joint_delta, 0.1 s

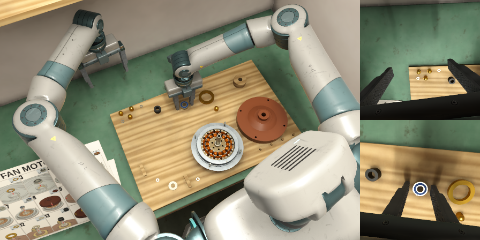R joints 92 15 -114 91 -89 66 -100, 602 -32 30, 0 0 -100, -7 -100 0, 49. L joints 94 26 -96 67 95 -87 47, 747 201 178, 0 0 -100, 11 -99 0, 128. Torso joints 760. Base. Camera 21 214 1128, 42 -16 -89, -41 -91 -3

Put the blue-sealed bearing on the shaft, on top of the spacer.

R500500500500501501499460 B500500500
